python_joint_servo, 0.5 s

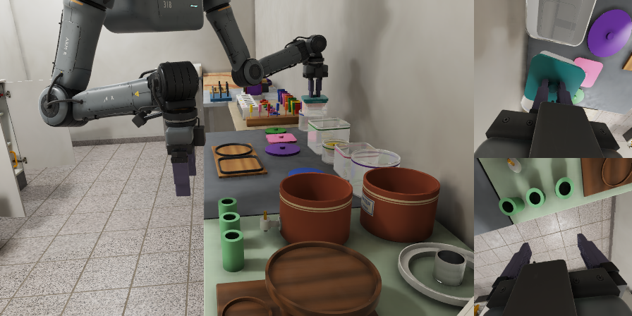R joints -21 16 1 126 46 -111 -64, 290 -350 186, 0 0 -100, 42 -91 0, 94. L joints 16 8 62 94 -30 -111 -90, 331 608 202, 0 0 -100, -84 -54 0, 21. Torso joints 577. Base. Camera 698 -945 488, -41 85 -34, 91 42 -4
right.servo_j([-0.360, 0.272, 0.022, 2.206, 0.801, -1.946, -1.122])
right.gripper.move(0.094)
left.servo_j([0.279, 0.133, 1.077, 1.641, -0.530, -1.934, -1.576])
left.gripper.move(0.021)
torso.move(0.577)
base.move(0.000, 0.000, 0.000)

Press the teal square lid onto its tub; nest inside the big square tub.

right.servo_j([-0.359, 0.272, 0.020, 2.206, 0.801, -1.946, -1.121])
left.servo_j([0.210, 0.031, 0.870, 1.832, -0.328, -2.016, -1.553])
left.gripper.move(0.014)
